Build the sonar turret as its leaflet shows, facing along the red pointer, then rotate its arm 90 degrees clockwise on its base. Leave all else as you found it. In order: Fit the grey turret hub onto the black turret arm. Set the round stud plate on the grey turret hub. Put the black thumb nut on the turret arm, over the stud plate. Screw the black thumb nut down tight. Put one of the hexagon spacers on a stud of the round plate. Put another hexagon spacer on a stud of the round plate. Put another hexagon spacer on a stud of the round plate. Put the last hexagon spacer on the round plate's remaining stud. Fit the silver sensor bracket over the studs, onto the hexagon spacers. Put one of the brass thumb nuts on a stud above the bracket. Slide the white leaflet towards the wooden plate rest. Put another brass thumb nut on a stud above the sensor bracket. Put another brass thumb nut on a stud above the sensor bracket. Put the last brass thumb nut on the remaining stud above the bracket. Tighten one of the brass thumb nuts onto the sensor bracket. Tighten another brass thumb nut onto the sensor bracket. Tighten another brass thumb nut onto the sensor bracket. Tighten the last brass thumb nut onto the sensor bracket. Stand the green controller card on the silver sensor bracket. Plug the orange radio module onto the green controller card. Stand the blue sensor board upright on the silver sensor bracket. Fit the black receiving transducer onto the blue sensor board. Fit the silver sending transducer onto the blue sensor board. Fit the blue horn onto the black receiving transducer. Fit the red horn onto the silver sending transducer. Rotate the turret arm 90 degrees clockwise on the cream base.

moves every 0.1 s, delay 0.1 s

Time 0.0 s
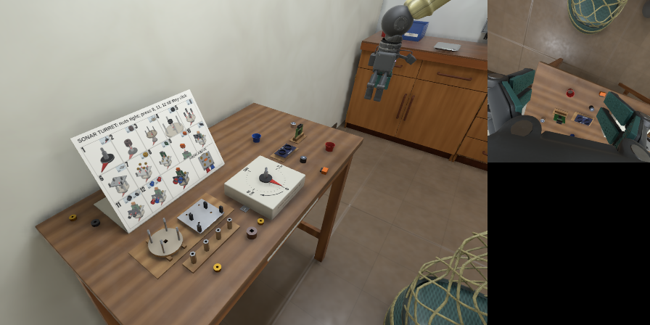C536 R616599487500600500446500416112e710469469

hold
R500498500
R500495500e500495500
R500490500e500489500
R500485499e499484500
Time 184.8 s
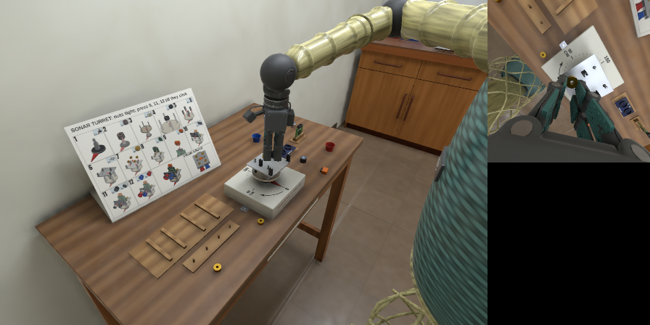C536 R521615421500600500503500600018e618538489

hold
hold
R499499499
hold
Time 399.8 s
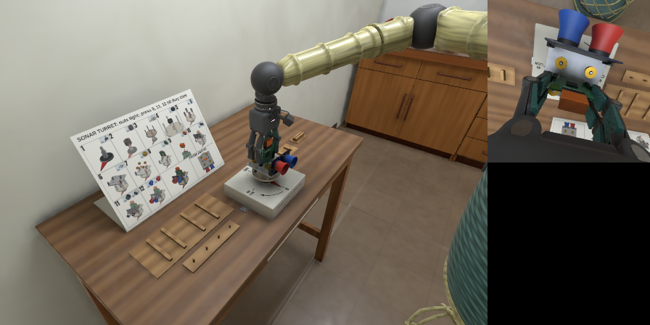C536 R515624435500600500427500432067e628541468

R503499502500527500500e502503500
R503499501500528500500
R503499501500528499500e502504500
R503499501500529499500
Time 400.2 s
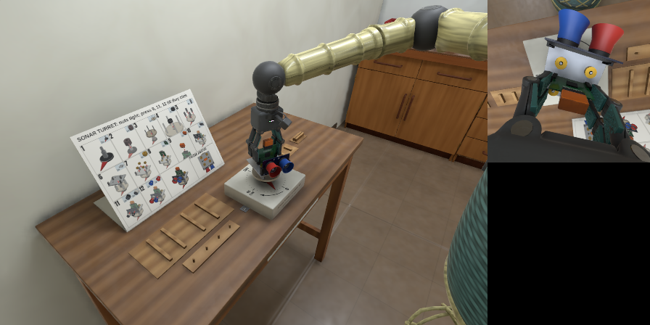C536 R516624436500600500408500461067e629542468

R503499500500529500500
R504499500500529499500e503505500
R504499500500529499500
R504499499500528499500
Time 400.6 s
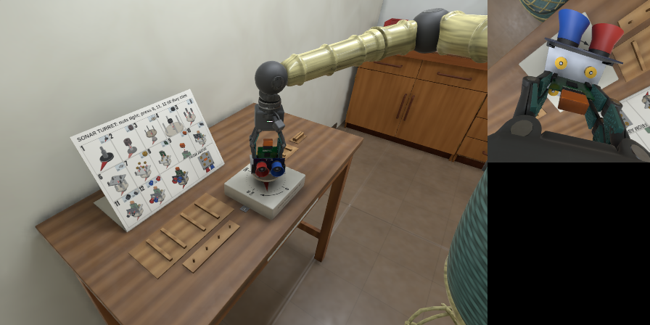C536 R517624436500600500400500504067e631544468

R503499499500528499500
R503499499500525499500
R502499499500519499500
R502499499500515499500e502504500
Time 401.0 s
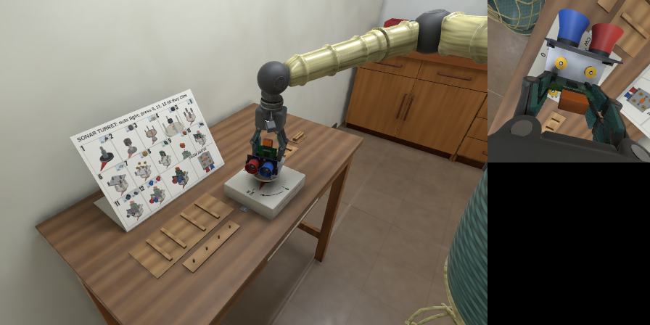C536 R519624436500600500409500541067e633545468

R501499499500514499500
R501499499500513499500
R501500499500513500500
R501500499500511500500
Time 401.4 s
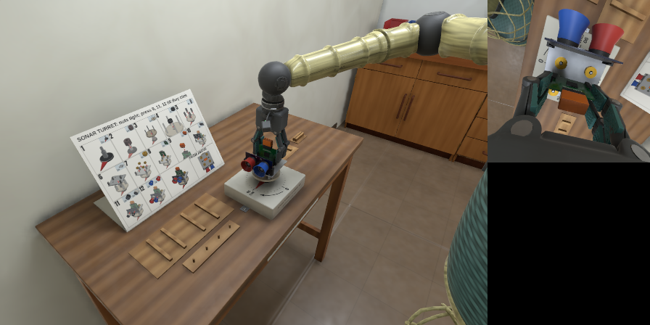C536 R519624435500600500420500560067e633546468

hold
hold
hold
R500500500500500500521
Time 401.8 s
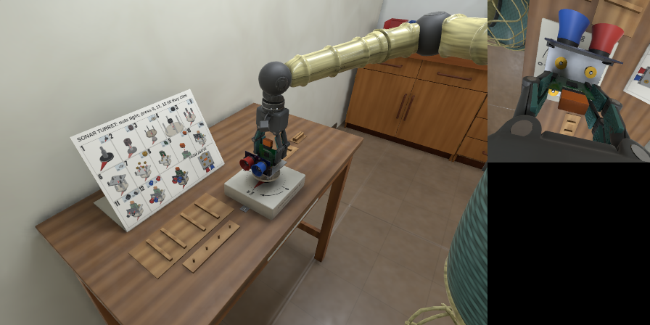C536 R520624435500600500422500563067e634546468

hold
hold
hold
R500495499
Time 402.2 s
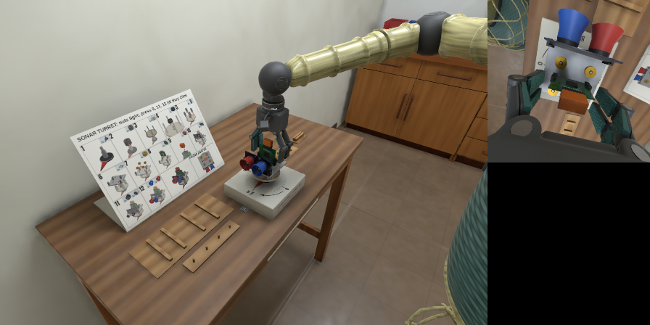C536 R520624435500600500422500563088e634546468

R500487500
R500476500e501490501
R499466499e500487501
R500459498
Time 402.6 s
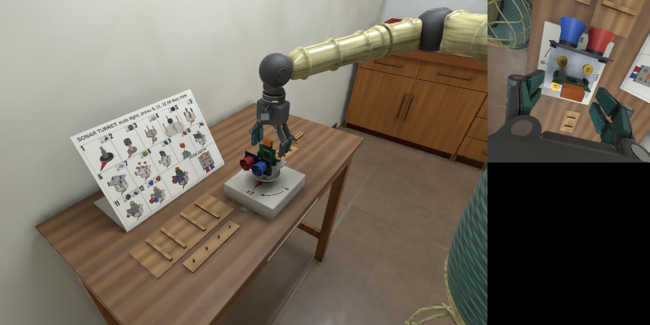C536 R520616435500600500423500563088e634544469

R504457496
R509458494
R514460489e510481502
R518464486e512485502
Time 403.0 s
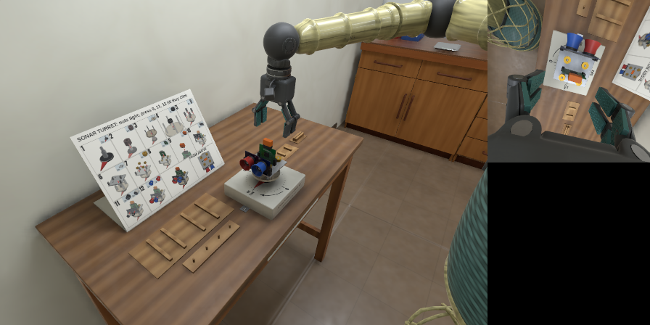C536 R523596432500600500423499563088e638532470

R519467484
R517473486
R513482489
R507490494
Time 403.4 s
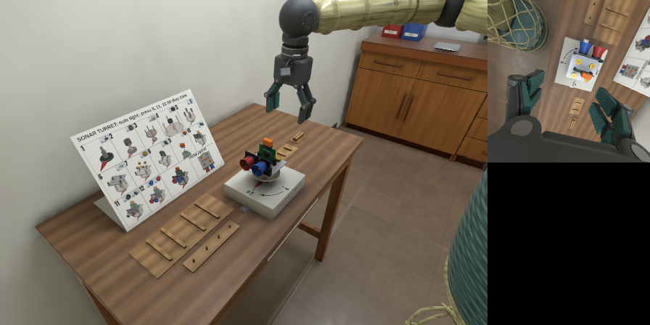C536 R531585427499600501423499563088e643526470

R502496498
R500499499
hold
hold
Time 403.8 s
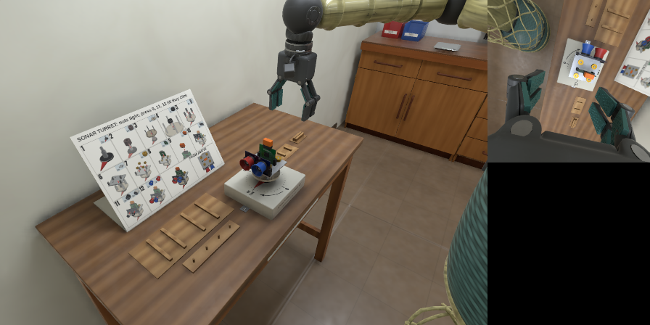C536 R531584426500600500423500563088e643526470

hold
hold
hold
hold
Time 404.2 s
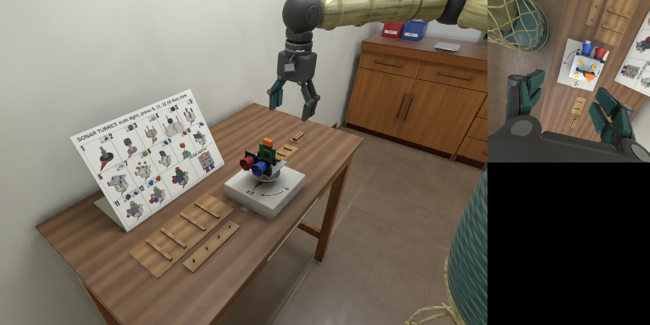C536 R531584426500600500423500563088e643526470

hold
hold
hold
hold
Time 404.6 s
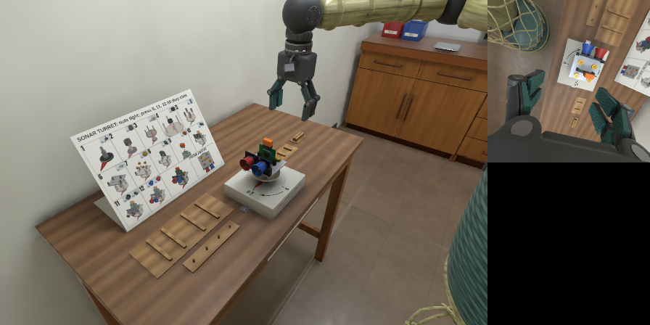C536 R531584426500600500423500563088e643526470

done
